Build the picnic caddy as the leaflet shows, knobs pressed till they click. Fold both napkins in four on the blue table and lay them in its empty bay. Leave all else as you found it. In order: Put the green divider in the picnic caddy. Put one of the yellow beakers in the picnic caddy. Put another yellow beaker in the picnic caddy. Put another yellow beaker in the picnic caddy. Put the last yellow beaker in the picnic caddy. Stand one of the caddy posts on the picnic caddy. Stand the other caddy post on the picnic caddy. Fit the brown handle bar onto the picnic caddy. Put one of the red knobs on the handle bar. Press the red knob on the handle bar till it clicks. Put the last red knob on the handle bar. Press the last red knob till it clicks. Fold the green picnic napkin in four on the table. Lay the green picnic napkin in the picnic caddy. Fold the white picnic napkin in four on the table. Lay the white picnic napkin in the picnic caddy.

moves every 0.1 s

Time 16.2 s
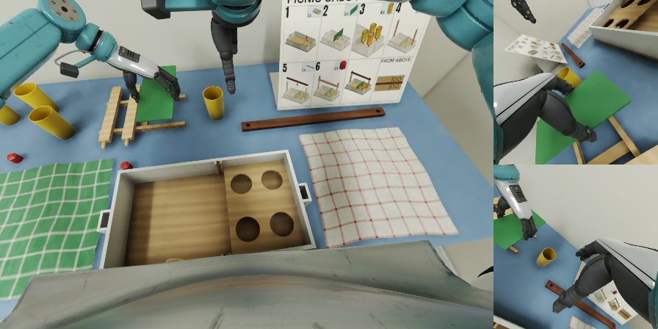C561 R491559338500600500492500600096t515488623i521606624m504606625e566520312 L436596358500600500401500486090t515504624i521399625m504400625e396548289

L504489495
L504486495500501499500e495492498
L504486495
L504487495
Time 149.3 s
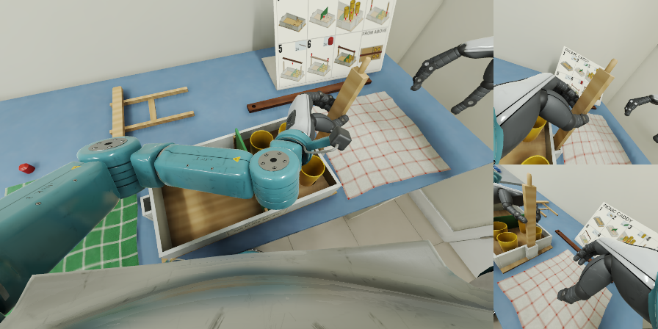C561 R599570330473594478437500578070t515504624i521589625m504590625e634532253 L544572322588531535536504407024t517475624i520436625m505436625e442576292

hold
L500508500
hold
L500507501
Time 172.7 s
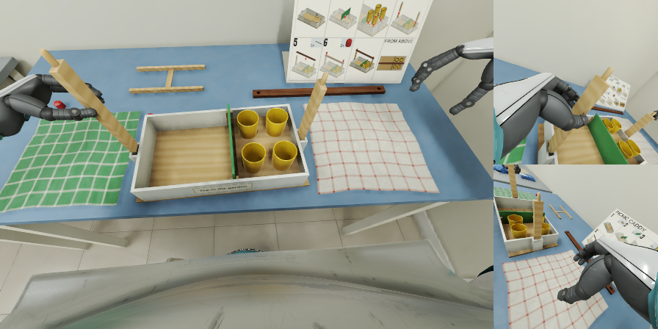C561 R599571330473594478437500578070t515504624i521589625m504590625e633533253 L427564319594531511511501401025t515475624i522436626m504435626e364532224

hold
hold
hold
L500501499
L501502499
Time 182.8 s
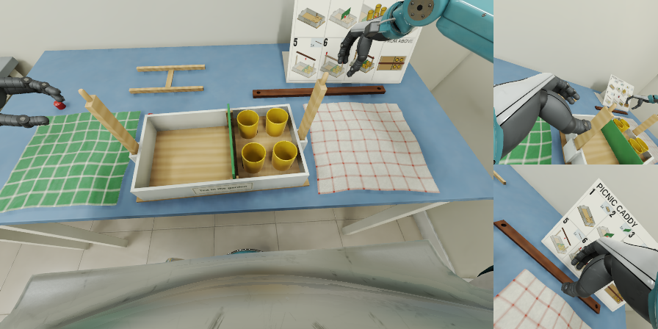C561 R569587378496600498489501599042t515518624i521575625m504576625e613540291 L406563318594531510511501401050t515486625i521421626m504421626e364530221

R486526518501504497500 L489482501
R486525518501504498500 L489483501
R487527516501504498500 L492487501
R490528515501503498500 L495491501
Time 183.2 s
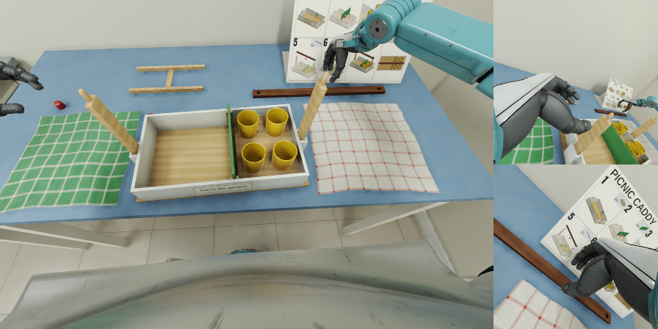C561 R564599386499600499495501600042t515518624i521575625m504576625e604545298 L402557318594531510511501401050t515486625i521421626m504421626e364529220

R495531513 L497495500
R498531511
R499530507
R500528505e491510503
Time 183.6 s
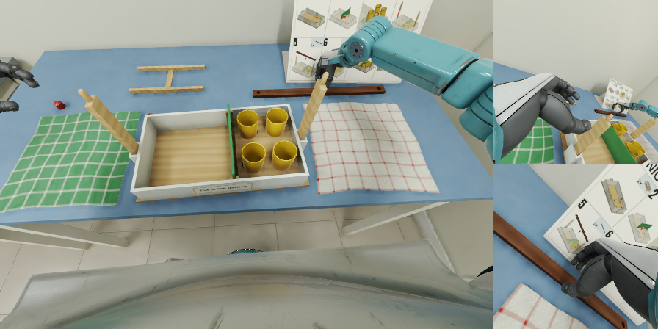C561 R563612390500600500495500600042t515518624i521575625m504576625e597551301 L401556318594531510511501401050t515486625i521421626m504421626e364529220

R500522503e493507502
R500515501e496506500
R501508500e499503499
hold
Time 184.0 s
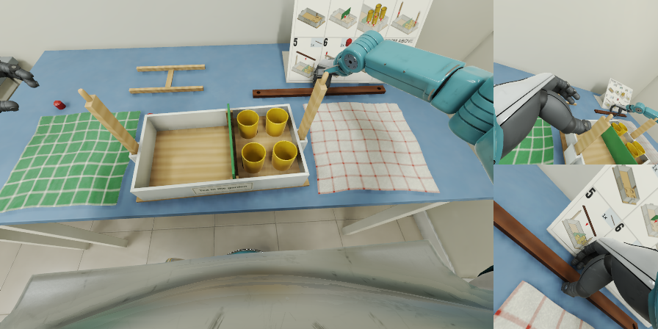C561 R563618390500600500495500600042t515518624i521575625m504576625e595553302 L401556318594531510511501401050t515486625i521421626m504421626e364529220

hold
hold
R500500499t500503500i500497500m500498500
R500501499t500505500i500495500m500495500
hold
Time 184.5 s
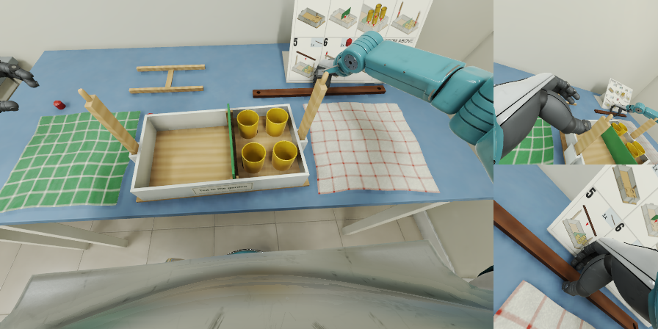C561 R563618390500600500495500600036t515521624i521572625m505573625e595553302 L401556318594531510511501401050t515486625i521421626m504421626e364529220

Rt500504500i500495500m500495500
Rt500504500i500495500m500495500
Rt500504500i500495500m500495500
Rt500499500i500495500m500495500
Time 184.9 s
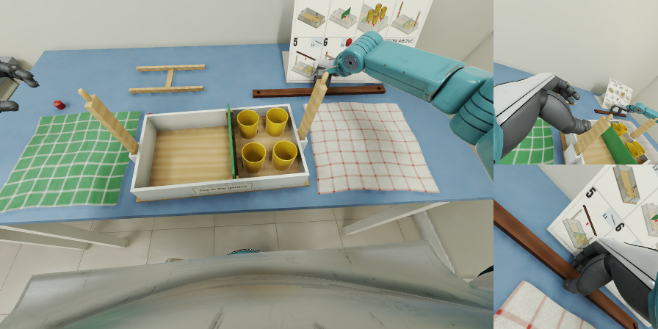C561 R563618390500600500495500600028t515524625i521567626m505567625e595553302 L401556318594531510511501401050t515486625i521421626m504421626e364529220

Ri500500499m500498500
Rt500507499i500496499
Rt501516496i500493498m500498499
Rt502521494i499489497m500496498
Rt502519495
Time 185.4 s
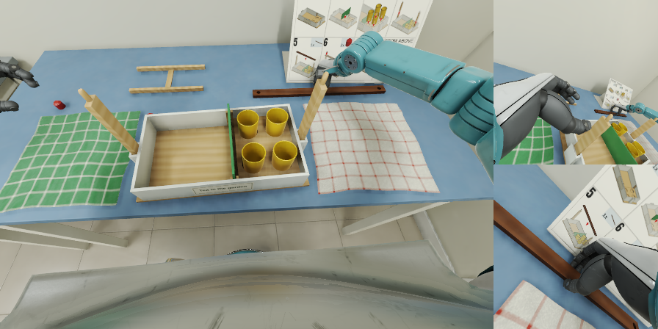C561 R563618390500600500495500600025t515526624i521566625m505567625e595553302 L401556318594531510511501401050t515486625i521421626m504421626e364529220

Ri499487496m500494497
hold
Rm500494498
Rt501518495
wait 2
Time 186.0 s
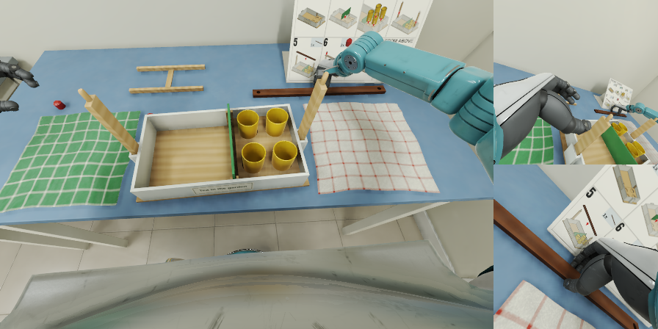C561 R563618390500600500495500600025t515526624i521566625m504566625e595553302 L401556318594531510511501401050t515486625i521421626m504421626e364529220

R500493499
R500485499
R500477498
R499472497
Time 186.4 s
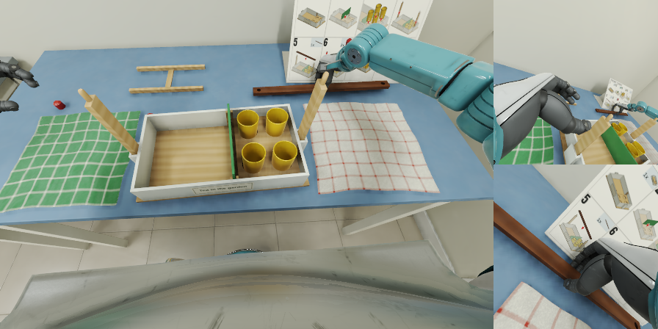C561 R563612389500600500495500600025t515526624i521566625m504566625e597551301 L401556318594531510511501401050t515486625i521421626m504421626e364529220

R498470496
R497470496
R493472494
R490473493
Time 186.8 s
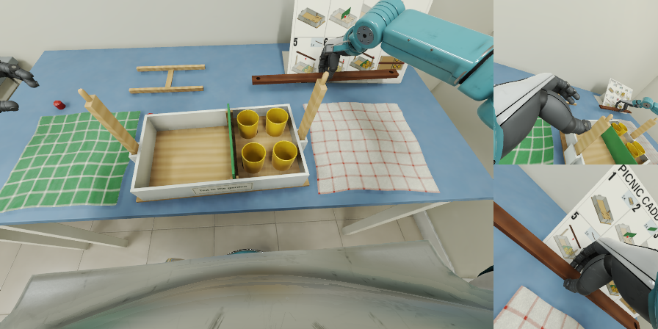C561 R561600387500600500495500600025t515526624i521566625m504566625e600546300 L401556318594531510511501401050t515486625i521421626m504421626e364529220

R487475492
R484476492e500487502
R483476492500499500500
R484477492
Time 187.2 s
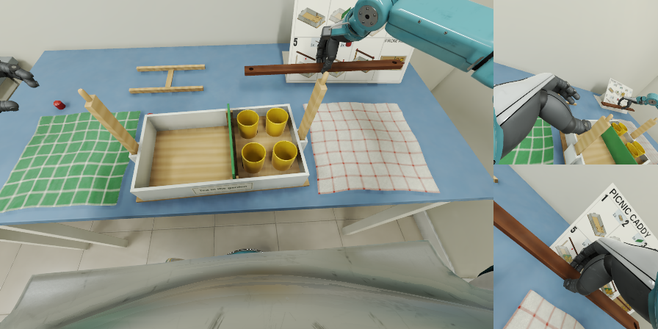C561 R555589384500600500495500600025t515526624i521566625m504566625e601541301 L401556318594531510511501401050t515486625i521421626m504421626e364529220

R484477491
R483476491
R483476491
R484477492500499500500
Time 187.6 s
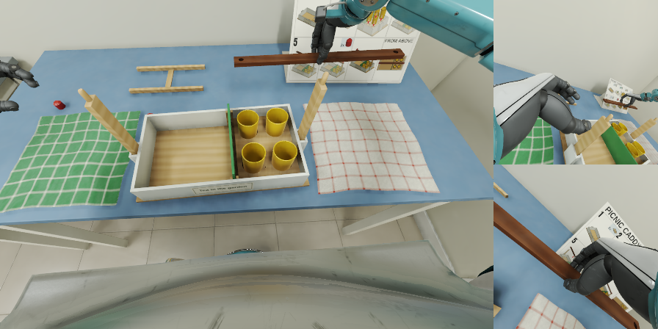C561 R548579380500600500494500600025t515526624i521566625m504566625e600537302 L401556318594531510510501401050t515486625i521421626m504421626e364529220

R484477492
R483477491
R482477491
R482478491500499500500e491486505
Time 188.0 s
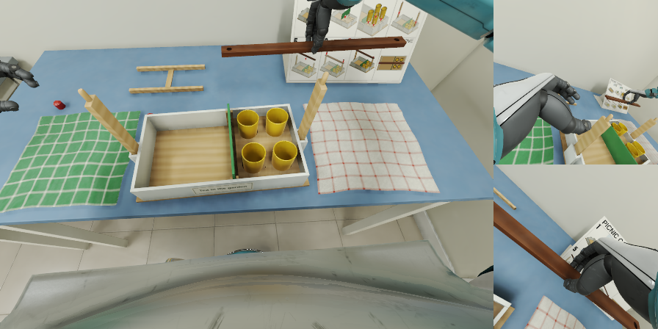C561 R541569376500600500494500600025t515526624i521566625m504566625e597533304 L401556318594531510511501401050t515486625i521421626m504421626e364529220

R481480489
R480482488
R478484488
R477485488499499500500
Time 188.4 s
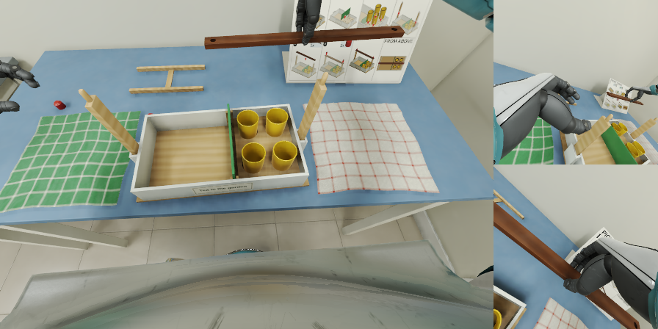C561 R532561372500600500493500600025t515526624i521566625m504566625e593529306 L401556318594531510511501401050t515486625i521421626m504421626e364529220

R477487487
R477487486
R477488486
R477488486500499500500
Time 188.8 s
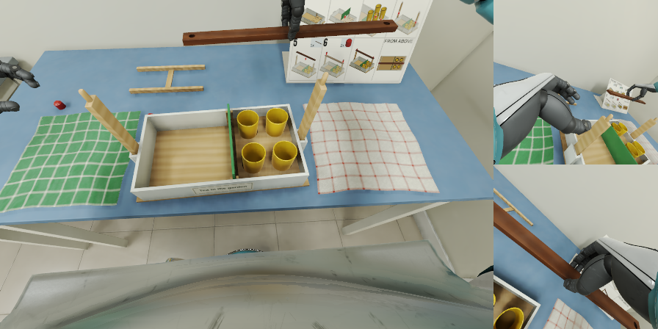C561 R522556366500600500492500600025t515526624i521566625m504566625e587526308 L401556318594531510510501401050t515486625i521421626m504421626e364529220

R476488486e485488504
R476488486t503517495
R477487487
R477488486
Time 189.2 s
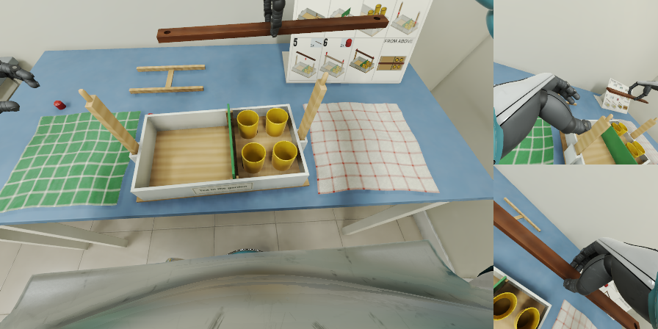C561 R511551360500600500491500600025t515526624i521566625m504566625e580521310 L401556318594531510511501401050t515486625i521421626m504421626e364529220

R477488486500499500500
R477489485
R478491483
R478493481
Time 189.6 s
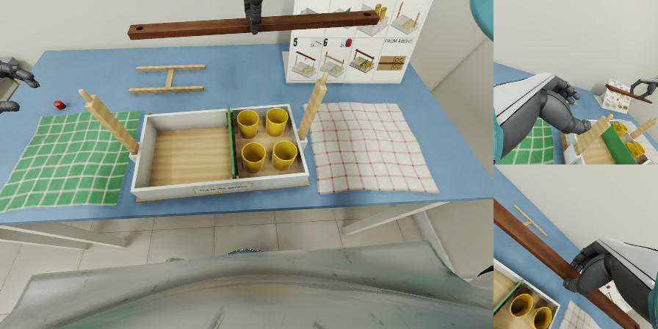C561 R502546353500600500490500600025t516526624i521566625m504566625e573518311 L401556318594531510511501401050t515486625i521421626m504421626e364529220

R480495479
R482498477
R483500476
R484501475e488495500
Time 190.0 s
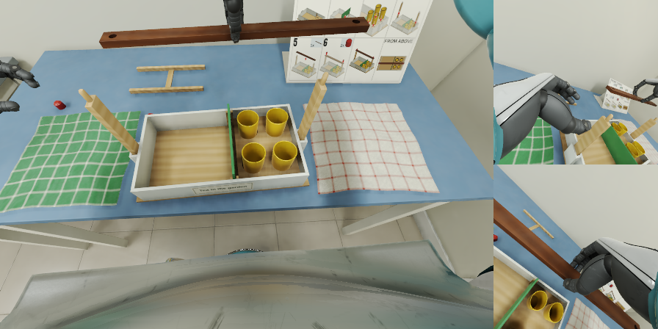C561 R493545343500600500490500600025t516526624i521566625m504566625e566516312 L401556318594531510511501401050t515486625i521421626m504421626e364529220

R484501475t501517495e490489498
R484501475e490483497
R484502475e489479494
R484503475e486481494
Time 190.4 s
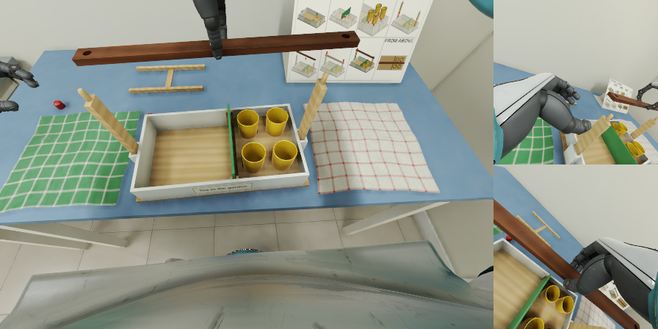C561 R486545332500600500490500600025t516526624i521566625m504566625e561509310 L401556318594531510510501401050t515486625i521421626m504421626e364529219

R486503477
R488505480
R493508489
R497509497
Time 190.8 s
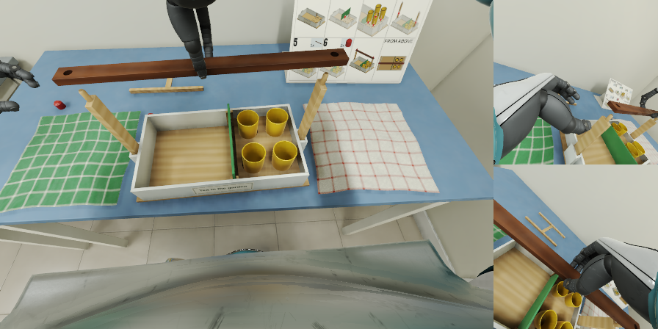C561 R481548325500600500490500600025t515526624i521566625m504566625e556507309 L401556318594531510511501401050t515486625i521421626m504421626e364529220

R500506500
R500502500
L500500500
R500500500
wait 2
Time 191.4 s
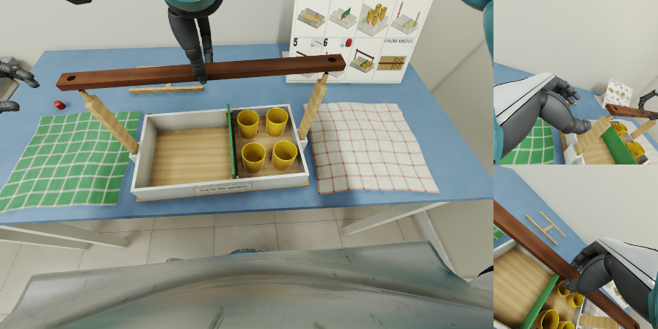C561 R481550324500600500490500600025t515526624i521566625m504566625e556508310 L401556318594531510511501401050t515486625i521421626m504421626e364529220

R500501500
R501502499501499501500
R501503499
R501503499
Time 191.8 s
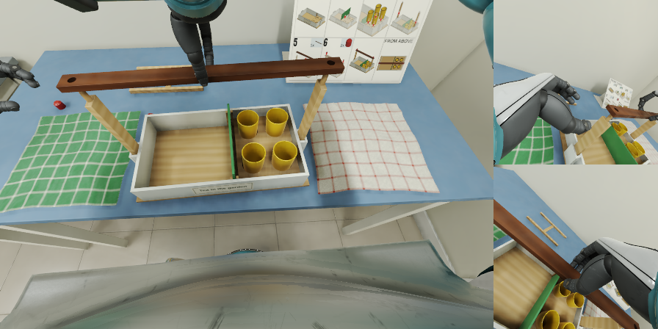C561 R481551324499600501489499599025t515526624i521566625m504566625e557509310 L401556318594531510511501401050t515486625i521421626m504421626e364529220

R500503499500499501500
hold
R501501500
Rt500517495
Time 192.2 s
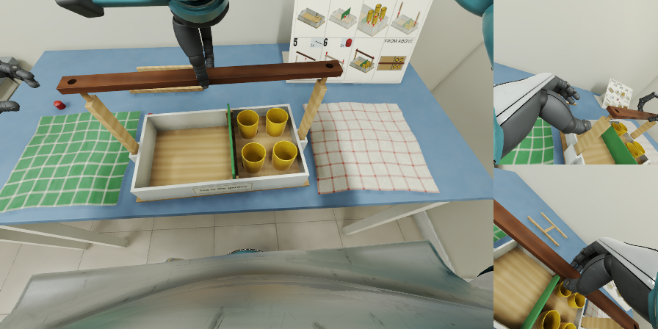C561 R482552324498600501489499599025t515526624i521566625m504566625e558510310 L401556318594531510511501401050t515486625i521421626m504421626e364529220

hold
hold
hold
R500501499
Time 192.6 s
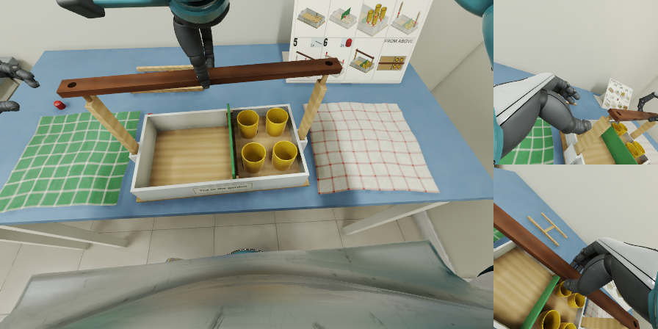C561 R482552324498600501488499599025t514526624i521565625m504566625e558510310 L401556318594531510511501401050t515486625i521421626m504421626e364529220

R500503499500500499500
R500503500
R500503500
R500503500
R500500500
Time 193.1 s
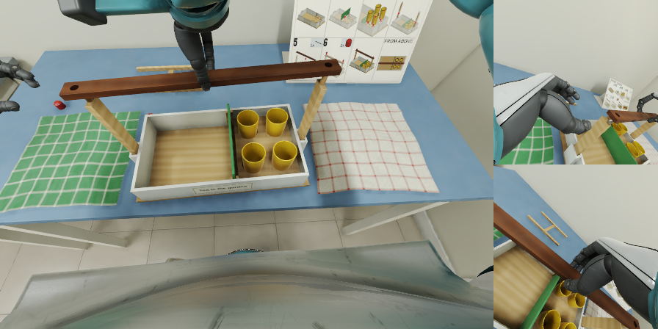C561 R482553324499600501489499599025t514526624i521565625m504566625e557510311 L401556318594531510511501401050t515486625i521421626m504421626e364529220

hold
R500500500t502517496
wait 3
R500499500
hold
R500498500
R500499500501501500500
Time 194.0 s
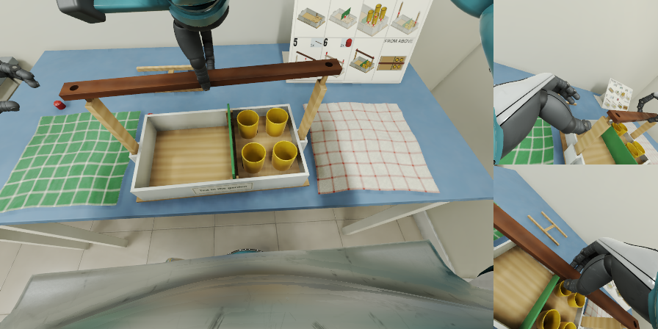C561 R482552324499600501488499599025t514526624i521565625m504566625e557510310 L401556318594531510511501401050t515486625i521421626m504421626e364529220

R500499500
R500499500500501500500
hold
R499500501500501500500t503518495
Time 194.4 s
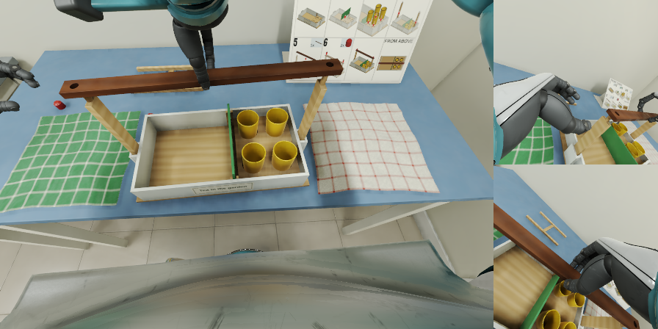C561 R482552324499600501490499599025t514526624i521565625m504566625e557510310 L401556318594531510511501401050t515486625i521421626m504421626e364529220

R499500501500502500500
hold
hold
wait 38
R500500500500499500500
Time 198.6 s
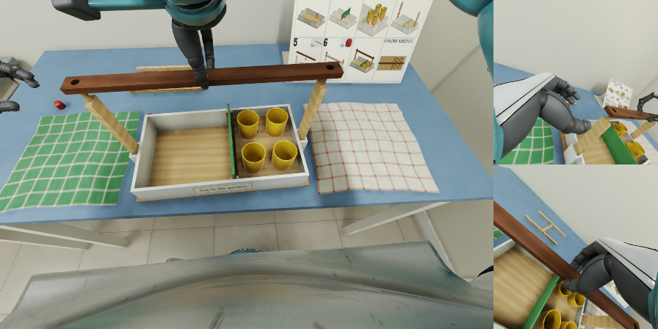C561 R481552324499600501492499600025t515526624i521565625m504566625e556510310 L401556318594531510511501401050t515486625i521421626m504421626e364529220

hold
hold
hold
R500499499499499500500
hold
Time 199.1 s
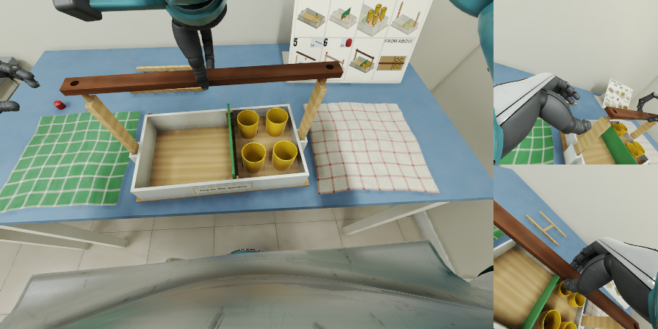C561 R481552324499600501490499600025t515526624i521565625m504566625e557510310 L401556318594531510511501401050t515486625i521421626m504421626e364529220

hold
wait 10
R501500501
R501501501
R500502500
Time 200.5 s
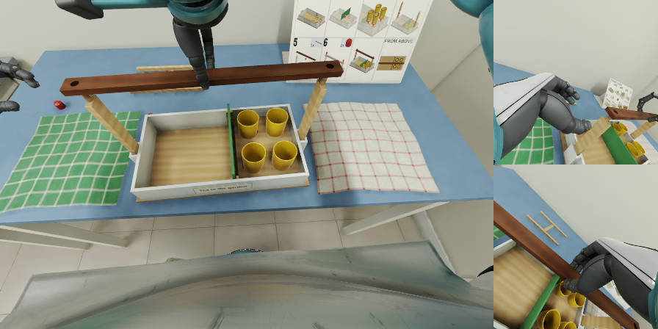C561 R482552324499600500490500599025t515526624i521565625m504566625e557510310 L401556318594531510511501401050t515486625i521421626m504421626e364529220

R500503500
R500503500
R500503500
R500502500
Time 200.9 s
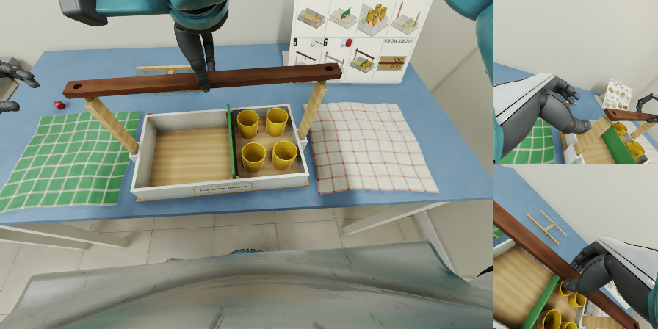C561 R482554324499600500490500599025t515526624i521565625m504566625e557511311 L401556318594531510511501401050t515486625i521421626m504421626e364529220

R500502500
R500502500
R500503500
R500503500
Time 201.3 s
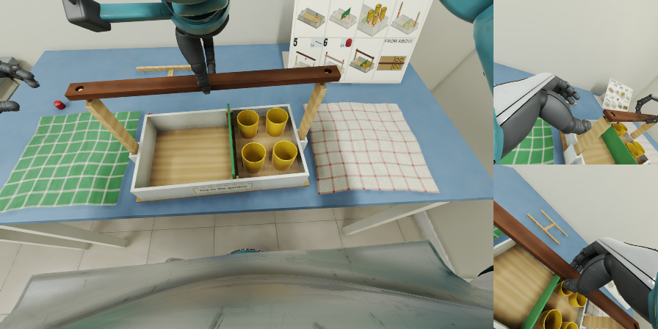C561 R482555324499600500490500599025t515526624i521565625m504566625e557512311 L401556318594531510511501401050t515486625i521421626m504421626e364529220

R500502500
R500502500
R500502500
R500503500
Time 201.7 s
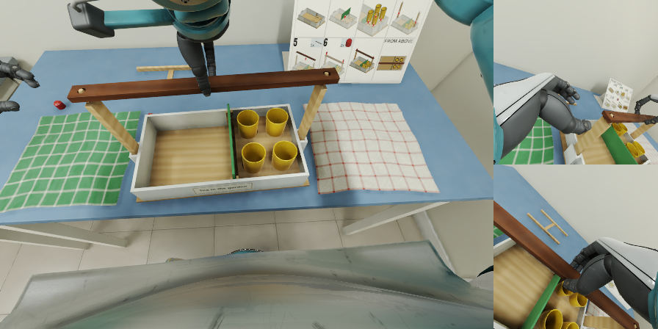C561 R482556324499600500490500599025t515526624i521565625m504566625e557512311 L401556318594531510511501401050t515486625i521421626m504421626e364529220

R500503500
R500502500
R500502500
R500503500
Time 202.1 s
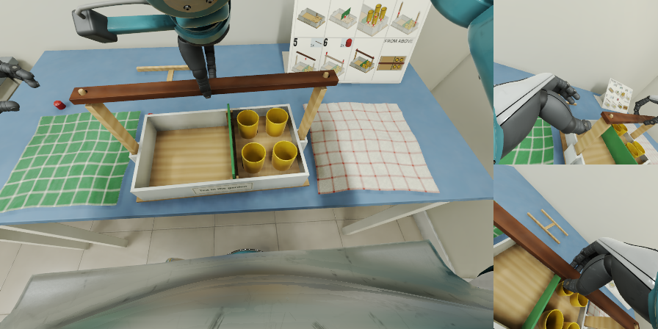C561 R482557324499600500490500599025t515526624i521565625m504566625e557513311 L401556318594531510511501401050t515486625i521421626m504421626e364529220

R500503500
R500502500
R500502500
R500502500
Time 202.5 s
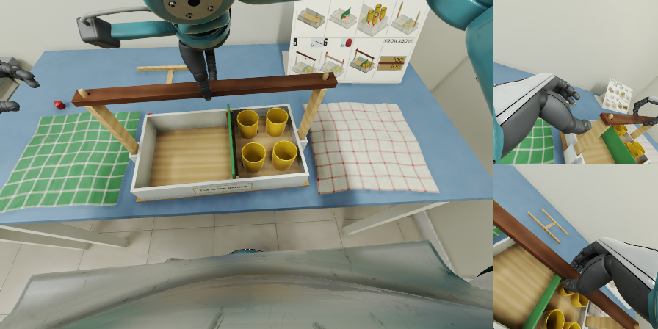C561 R482558324499600500490500599025t515526624i521565625m504566625e557513311 L401556318594531510511501401050t515486625i521421626m504421626e364529220

R500503500
hold
R500503500500500500500
R500500500
hold
Rt501517496i500487496m500496499
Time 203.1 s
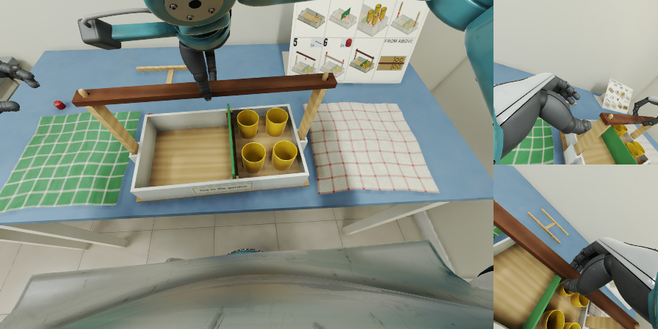C561 R482558324499600501490499599025t515526624i522565625m504566625e557514311 L401556318594531510511501401050t515486625i521421626m504421626e364529220

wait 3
Rt500509498i499493498m500498499
Rt500500499i499500500m500499500
Rt500499500i500501500m500501500
Rt500499500i500502500m500502500
Rt500498500i501502500m500503500
Rt500498500i500503500m500503500
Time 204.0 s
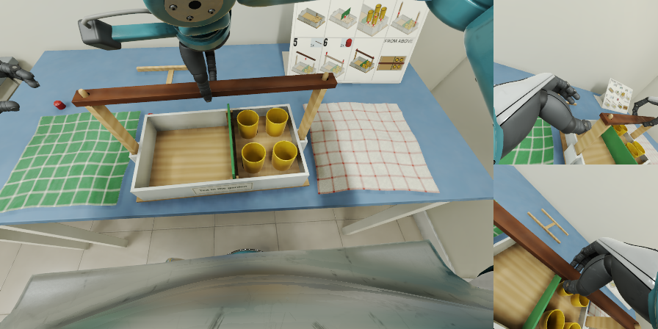C561 R481559324499600500490499599030t515523624i521568625m504569625e557514311 L401556318594531510511501401050t515486625i521421626m504421626e364529220

Rt500492500i500508500m500508500
Rt500490500i500511500m500511500
hold
Rt500496500i500506500
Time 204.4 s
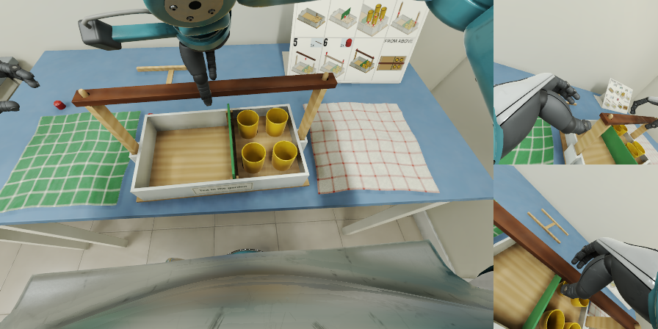C561 R481559324499600500490499599050t515514624i522579625m504579625e557514311 L401556318594531510511501401050t515486625i521421626m504421626e364529220

hold
hold
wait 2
R500496500
R500487500
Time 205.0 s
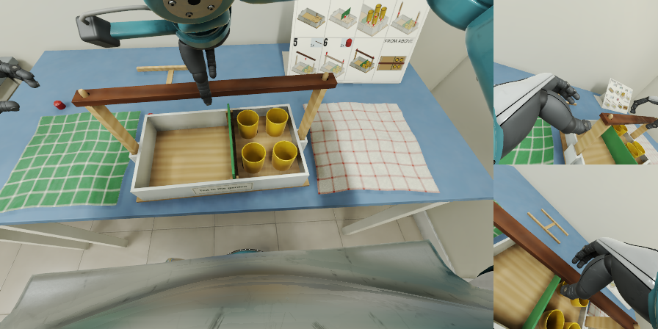C561 R482557324499600500490499599052t515513624i521580625m504580625e557513311 L401556318594531510511501401050t515486625i521421626m504421626e364529220

R502478500
R504470500e505481494
R512471502499498501500e516482494
R524481504498494503500e535495497
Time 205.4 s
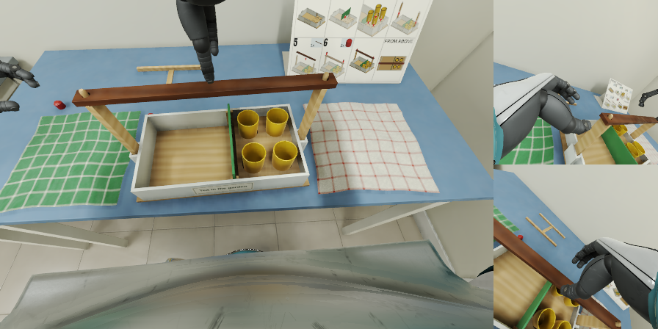C561 R485546325498600500487500599052t515513624i521580625m504580625e560507309 L401556318594531510511501401050t515486625i521421626m504421626e364529220

R534491506498491504500e548507498
R538497506498490504500e549512496
R537498506497491504500e548514493
R536498506497491504500e548515489
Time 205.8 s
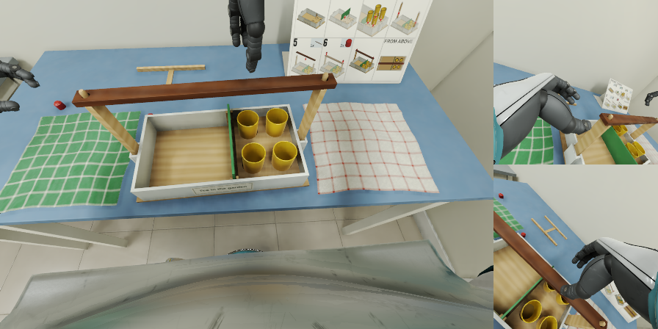C561 R501544327491600495473502596052t515513624i521580625m504580625e581511308 L401556318594531510511501401050t515486625i521421626m504421626e364529220

R537500506497491504500
R538499507497491504500
R538499506497491504500
R537499506498491504500
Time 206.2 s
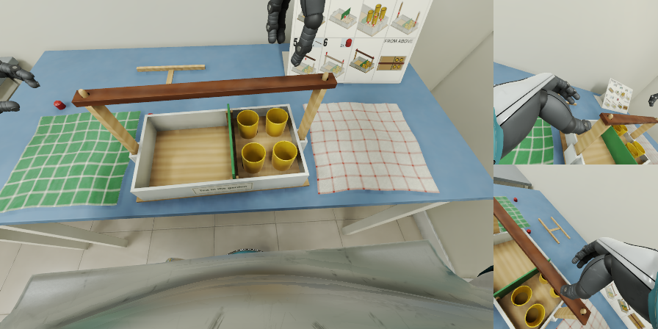C561 R517544329486599490460504592052t515513624i521580625m504580625e600519300 L401556318594531510511501401050t515486625i521421626m504421626e364529220

R536499506498491504500
R537499507497491504500
R537499507497491504500
R537499506497491503500
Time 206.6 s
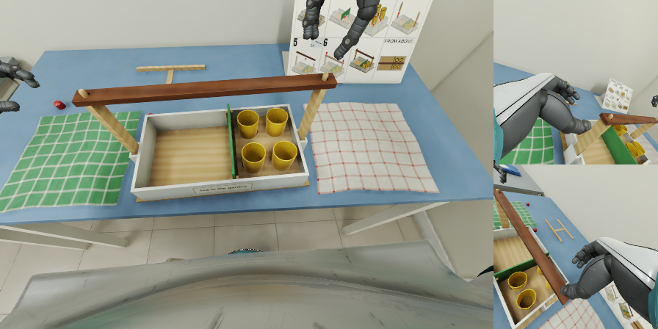C561 R533543332481597484448504585052t515513624i521580625m504580625e613525291 L401556318594531510511501401050t515486625i521421626m504421626e364529220

R537499506498491503500e519505479
R537500507498491504500
R537502506497491504500
R536505505497491503500
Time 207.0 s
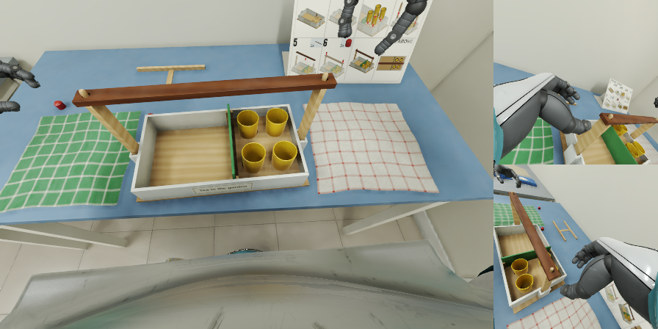C561 R549544334478595478437504577052t515513624i521580625m504580625e621529282 L401556318594531510511501401050t515486625i521421626m504421626e364529220

R536507505498492503500
R536510504498493503500
R535512504498493503500
R535512504499493502500
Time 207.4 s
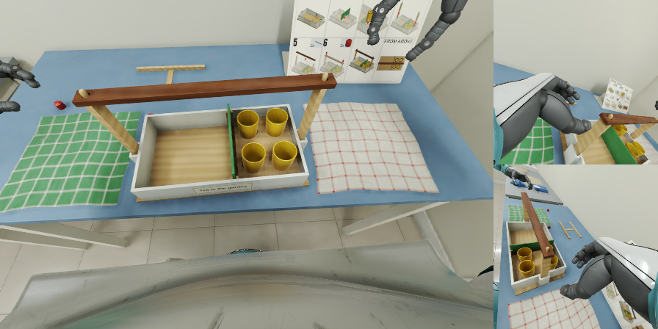C561 R564548336476593473428502570052t515513624i521580625m504580625e624532277 L401556318594531510511501401050t515486625i521421626m504421626e364529220

R535512504499493502500
R535512503498494503500
R534512503498494503500
R532511504498494502500
